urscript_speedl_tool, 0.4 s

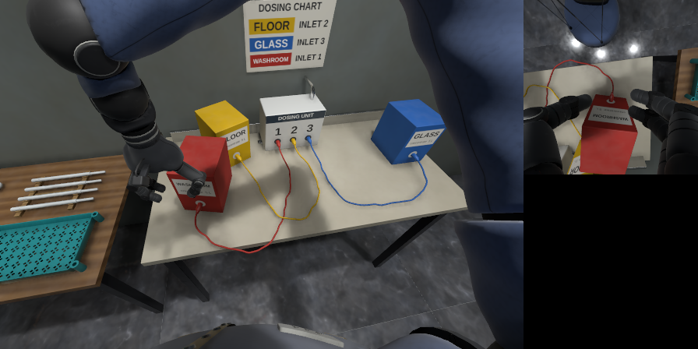R -217 423 313, 1 100 3, -100 1 1, 60, tips 0 -42 168, 15 40 169, -15 41 169. Base. Head 0 48. Camera 687, 0 75 66, 100 0 0

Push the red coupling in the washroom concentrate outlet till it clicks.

halt
